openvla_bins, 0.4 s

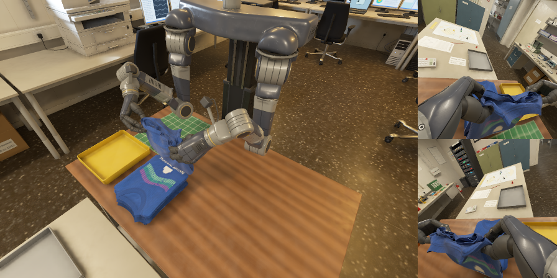R -237 -43 756, 70 71 7, -61 65 -45, 2, tips 13 36 126, 21 53 126, 4 53 126, -12 47 122, -28 49 109. L -113 23 685, -59 2 81, 61 -65 45, 4, tips 14 -39 123, 20 -58 125, 4 -58 125, -13 -54 122, -28 -54 109. Base. Camera 1514, 1 -73 -68

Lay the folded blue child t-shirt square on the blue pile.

123 128 128 132 130 126 0 128 128 128 128 128 128 128 128 128 128 128 128 128 128 128 123 129 128 132 130 125 0 128 128 128 128 128 128 128 128 128 128 128 128 128 128 128 128 128 128
